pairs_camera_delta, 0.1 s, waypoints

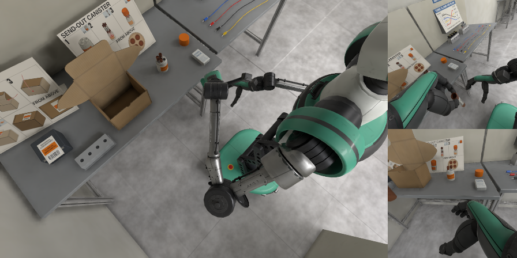R 165 -160 1021, -52 66 55, -61 -73 31, 85, tips 15 -3 124, 21 96 126, 4 97 126, -12 97 122, -28 97 106. L 104 -161 802, 27 26 93, 27 90 -34, 4, tips 15 -34 124, 17 -60 125, 7 -45 63, -10 -43 56, -22 -42 51. Base. Camera 1846, 2 -33 -94

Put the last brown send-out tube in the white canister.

R: position x=+0 y=+0 z=+0 rotation rx=-0.3 ry=+0.5 rz=-0.7 grip=+1 thumb thumb_x=+0 thumb_y=-1 thumb_z=+0 index index_x=+0 index_y=+0 index_z=+0 middle middle_x=+0 middle_y=+0 middle_z=+0 little little_x=+0 little_y=+0 little_z=+1 | L: position x=-1 y=+0 z=+0 rotation rx=-0.3 ry=+0.4 rz=+0.1 grip=-4 thumb thumb_x=+2 thumb_y=-19 thumb_z=-7 index index_x=+1 index_y=+20 index_z=-8 middle middle_x=+0 middle_y=+0 middle_z=+0 ring ring_x=+0 ring_y=+0 ring_z=+0 little little_x=+1 little_y=+1 little_z=+1 | base forward=+9 left=+0 turn_left=+0.0
